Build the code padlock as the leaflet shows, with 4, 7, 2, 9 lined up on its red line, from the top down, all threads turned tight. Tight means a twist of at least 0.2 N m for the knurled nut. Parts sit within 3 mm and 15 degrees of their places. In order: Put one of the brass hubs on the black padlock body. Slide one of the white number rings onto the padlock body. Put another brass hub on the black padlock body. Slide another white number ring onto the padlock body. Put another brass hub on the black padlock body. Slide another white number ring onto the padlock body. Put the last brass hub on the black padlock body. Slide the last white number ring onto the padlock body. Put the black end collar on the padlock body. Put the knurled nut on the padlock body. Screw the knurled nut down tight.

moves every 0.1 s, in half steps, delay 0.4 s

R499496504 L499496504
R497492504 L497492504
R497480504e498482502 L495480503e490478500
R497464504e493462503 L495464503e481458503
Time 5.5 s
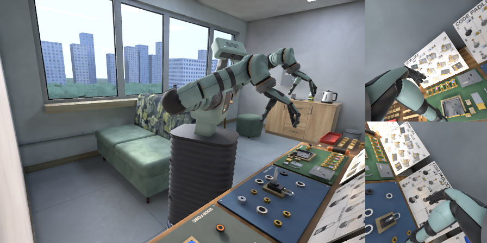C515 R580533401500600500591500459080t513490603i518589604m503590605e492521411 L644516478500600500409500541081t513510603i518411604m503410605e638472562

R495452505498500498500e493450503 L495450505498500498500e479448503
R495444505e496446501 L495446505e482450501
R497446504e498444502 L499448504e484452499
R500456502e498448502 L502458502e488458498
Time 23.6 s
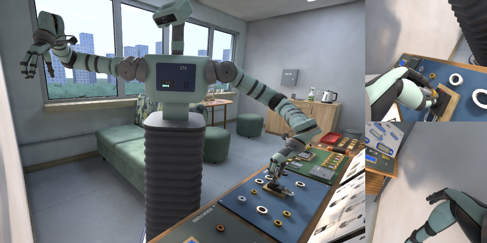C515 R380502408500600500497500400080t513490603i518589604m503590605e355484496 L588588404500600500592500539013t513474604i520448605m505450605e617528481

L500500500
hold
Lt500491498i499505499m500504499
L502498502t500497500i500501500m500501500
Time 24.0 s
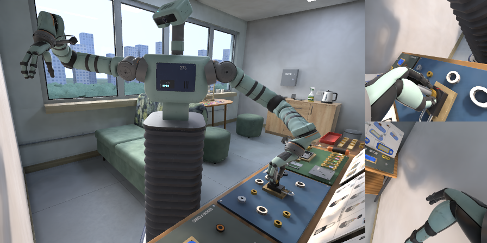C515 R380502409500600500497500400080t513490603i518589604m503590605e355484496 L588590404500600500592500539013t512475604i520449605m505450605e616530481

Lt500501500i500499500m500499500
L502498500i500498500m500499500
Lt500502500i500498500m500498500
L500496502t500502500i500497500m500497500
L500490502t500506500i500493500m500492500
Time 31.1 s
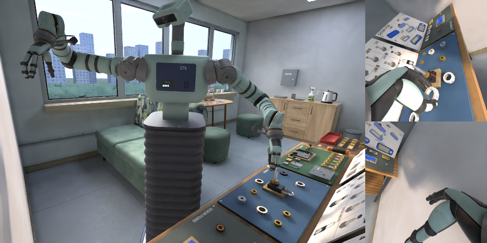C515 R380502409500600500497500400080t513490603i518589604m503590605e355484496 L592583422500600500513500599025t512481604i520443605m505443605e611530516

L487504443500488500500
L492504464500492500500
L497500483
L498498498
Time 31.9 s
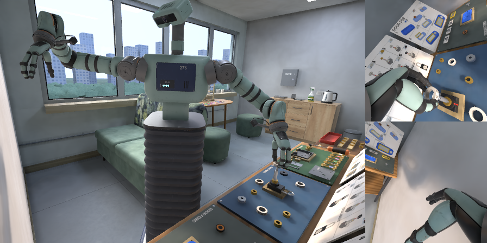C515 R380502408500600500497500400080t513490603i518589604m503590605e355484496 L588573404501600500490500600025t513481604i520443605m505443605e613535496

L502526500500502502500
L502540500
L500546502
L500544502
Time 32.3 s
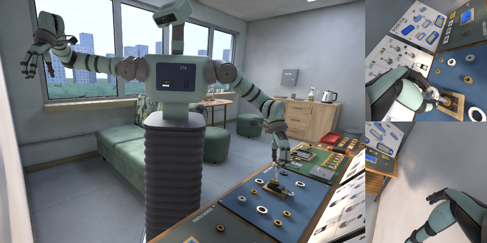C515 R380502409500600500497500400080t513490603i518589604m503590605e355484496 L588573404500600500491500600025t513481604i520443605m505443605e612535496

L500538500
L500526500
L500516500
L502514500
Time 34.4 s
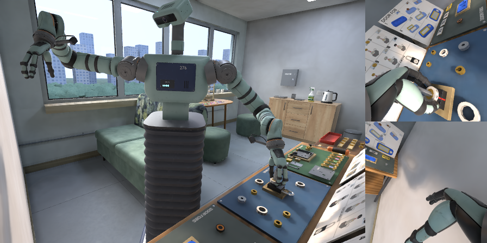C515 R380502409500600500497500400080t513490603i518589604m503590605e355484496 L588590404500600499491501600037t512486604i520436605m505436605e606543498

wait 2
L500496500
L500494500
L500486500500498500500
L500472502500496500500
L500456502502482500500
L500438500502460500500
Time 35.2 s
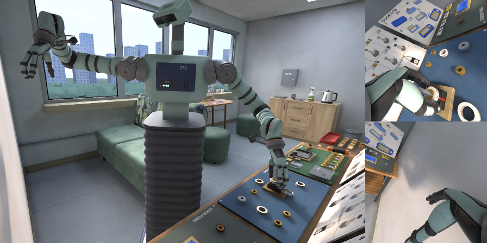C515 R380502409500600500497500400080t513490603i518589604m503590605e355484496 L588590404500600499491501600043t512489604i520433605m505433605e606543498

L501426496500442500500e471534467
L499422492500430498500e457548442
L497440471500426498500
L492472438500424500500
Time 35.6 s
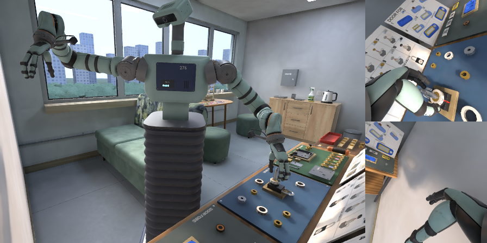C515 R380502409500600500497500400080t513490603i518589604m503590605e355484496 L588581404499600500475500597043t512489604i520433605m505433605e606543497

L489504419502422500500
L487528419502424498500
L486544425501424496500
L487558433500424498500e412494408
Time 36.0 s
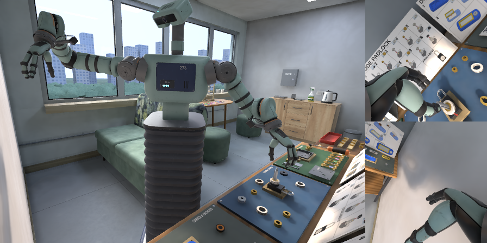C515 R380502409500600500497500400080t513490603i518589604m503590605e355484496 L587569399499600499434500575043t512489604i520433605m505433605e598552486

L487564443500428498500e429480417
L492560450498436498500
L494550461498450498500
L496538477498470498500
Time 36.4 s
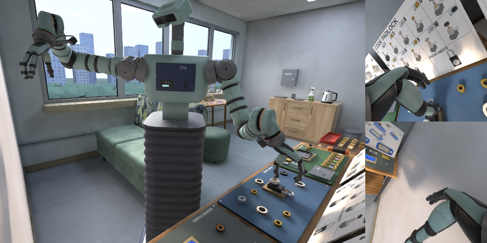C515 R380502408500600500497500400080t513490603i518589604m503590605e355484496 L585577382499600500403499526043t512489604i520433605m505433605e575559460

L497524491498486500500
hold
L502500502
hold
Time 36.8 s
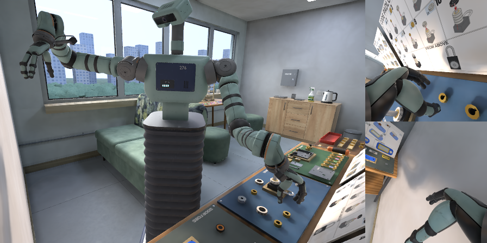C515 R380502408500600500497500400080t513490603i518589604m503590605e355484496 L583590371500600501402500481043t512489604i520433605m505433605e561552442

hold
hold
hold
L504498503
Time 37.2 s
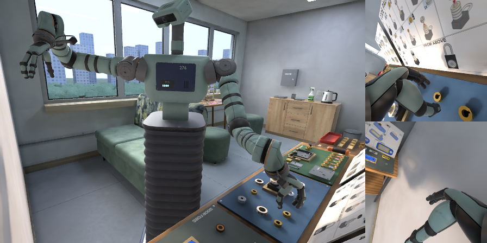C515 R380502409500600500497500400080t513490603i518589604m503590605e355484496 L582591371500600500402500479043t512489604i520433605m505433605e561552441

hold
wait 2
L502508502
L502518502
L502520502
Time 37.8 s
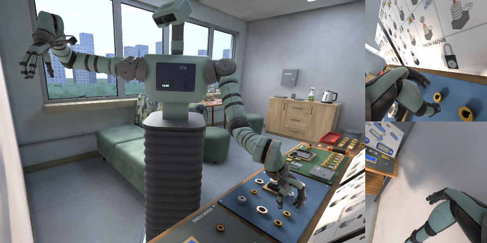C515 R380502408500600500497500400080t513490603i518589604m503590605e355484496 L583591371500600500402500479043t512489604i520433605m505433605e561552441

L502520502
L502520502
L502516502
L504508503
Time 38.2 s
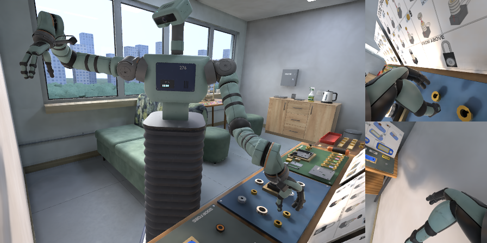C515 R380502408500600500497500400080t513490603i518589604m503590605e355484496 L583594371500600500402500479043t512489604i520433605m505433605e561552441

hold
L502498502
hold
hold
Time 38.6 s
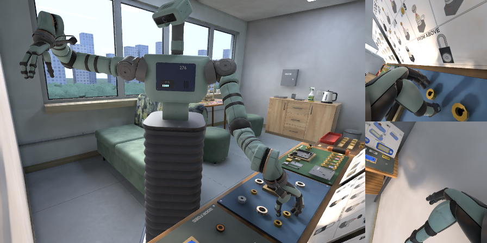C515 R380502408500600500497500400080t513490603i518589604m503590605e355484496 L583599371500600500402500479043t512489604i520433605m505433605e562552441

hold
Lt500494500i500505500m501505500
hold
Li500505500m500505500
Lt500496500i500505500m500505500
Lt500496500i500505500m500505500
Li500505500m500505500
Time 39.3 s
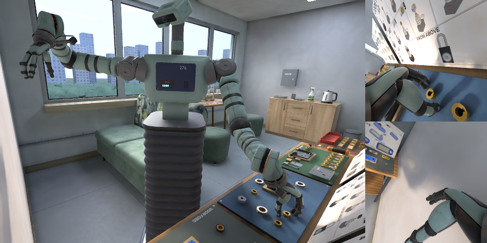C515 R380502408500600500497500400080t513490603i518589604m503590605e355484496 L583599371500600500402500479037t512485604i520436605m506436605e562552441

Lt500496500i500505500m500505500
Lt500496500i500505500m500505500
Lt500496500i500505500m500505500
Lt500496500i500506500m500505500
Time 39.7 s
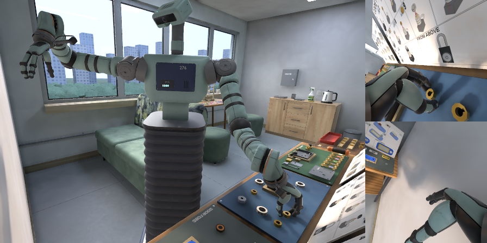C515 R380502408500600500497500400080t513490603i518589604m503590605e355484496 L583599371500600500402500479028t512482604i520441605m506441605e562552441

Lt500496500i500506500m500505500
Lt500498500i500506500m500505500
Lt500497499i499502499m500501499
Lt501492498i499503498m500502498
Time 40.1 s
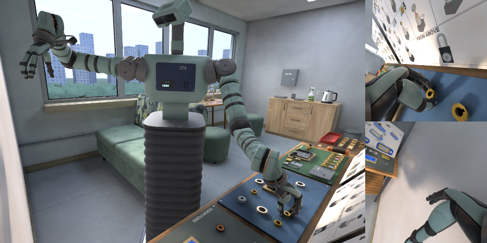C515 R380502408500600500497500400080t513490603i518589604m503590605e355484496 L583599371500600500402500479017t513477604i520447606m505447605e562552441

Lt501486496i499504498m499504497
Li499505498
L502490502i499506498m500506498
L502478502i499507498m500506498
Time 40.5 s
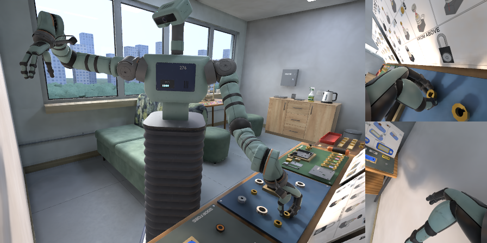C515 R380502408500600500497500400080t513490603i518589604m503590605e355484496 L583599371500600500402500479015t512478605i520450606m506449606e562552441

L501470504500508500500
L502466511500522500500e521512522
L505464517500538500500
L506464523500554500500
